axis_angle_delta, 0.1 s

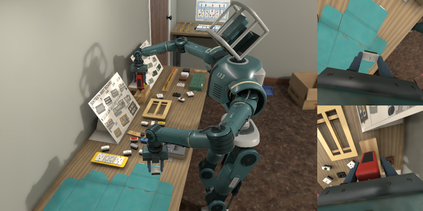R 523 -532 171, -1 0 -100, 96 -28 -1, 60. L 447 308 140, 0 0 -100, -100 0 0, 44. Base. Camera 467 1213 1047, -4 -85 -53, -100 5 -2

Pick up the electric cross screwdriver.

right position: 0.0 0.0 -0.1; rotation: -0.31 -0.79 0.53 0.1
left gripper: 3.0
